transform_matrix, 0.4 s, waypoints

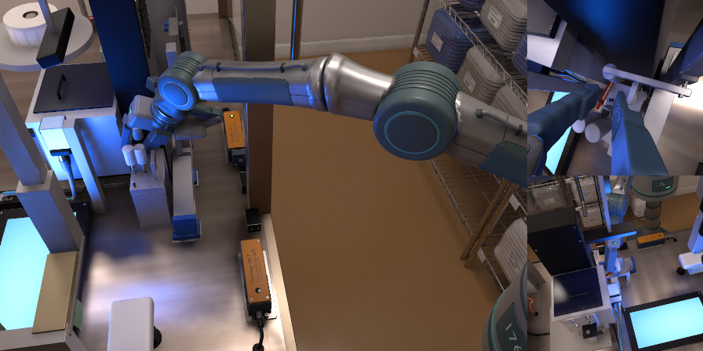R 806 -475 171, 45 -30 -84, -89 -7 -45, 26. Camera 660 264 848, -10 -67 -73, -99 14 0
matrix: -0.076 -0.889 0.451 0.806 -0.951 -0.071 -0.301 -0.475 0.300 -0.452 -0.840 0.171; gripper: 0.026

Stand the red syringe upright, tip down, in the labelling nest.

matrix: -0.075 -0.891 0.447 0.808 -0.951 -0.070 -0.300 -0.477 0.299 -0.448 -0.843 0.166
